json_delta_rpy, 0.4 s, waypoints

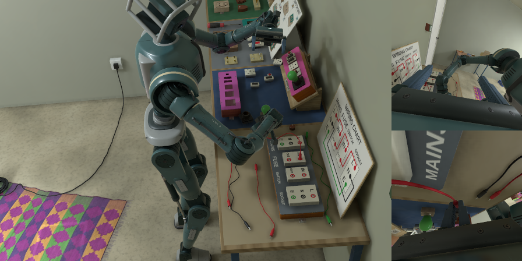R 370 -41 866, -27 51 -82, -84 -54 -5, 9. L 431 59 1230, -15 -99 -7, -98 14 14, 110. Base. Camera 200 -1568 2320, -5 73 -68, 100 -2 -9

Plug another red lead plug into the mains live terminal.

{"right": {"position": {"x": 50.0, "y": -27.0, "z": 46.4}, "rotation": {"roll": -15.9, "pitch": -21.4, "yaw": 9.9}, "grip": 0.00}, "left": {"position": {"x": -0.3, "y": 0.2, "z": -0.3}}, "base": {"forward": 0.1, "left": 0.0, "turn_left": 0.0}}
